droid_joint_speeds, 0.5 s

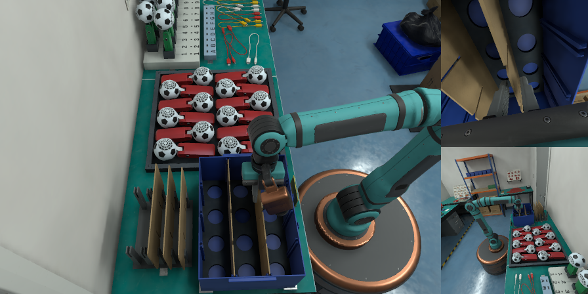R joints -10 -14 111 18 82 -86, 498 149 155, -2 31 -95, -100 -6 0, 20. Base. Camera 596 547 1014, 2 -55 -83, -100 -4 0

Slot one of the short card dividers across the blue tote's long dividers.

[-0.04, -0.01, -0.18, -0.08, 0.02, 1.29, 0.82, 0.000, 0.000, 0.000]
